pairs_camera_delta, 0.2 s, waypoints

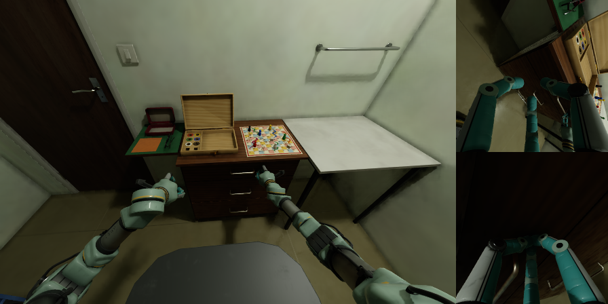R 203 114 930, -9 -34 93, 3 94 35, 0, tips 0 -6 142, 4 3 145, -5 2 145. L -233 148 646, -8 4 100, -6 -100 3, 33, tips 0 25 146, 21 -12 146, -21 -12 146. Base. Head -5 40. Camera 749, 0 -76 -65

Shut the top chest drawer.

R: position x=+2 y=+5 z=-7 rotation rx=+0.0 ry=+0.4 rz=+0.0 thumb thumb_x=+0 thumb_y=-18 thumb_z=+0 index index_x=+10 index_y=+3 index_z=-5 middle middle_x=-9 middle_y=+6 middle_z=-5 | L: position x=+0 y=+0 z=+0 grip=+35 thumb thumb_x=+0 thumb_y=+20 thumb_z=+0 index index_x=+17 index_y=-10 index_z=+0 middle middle_x=-18 middle_y=-10 middle_z=+0 | base forward=+0 left=+0 turn_left=+0.0
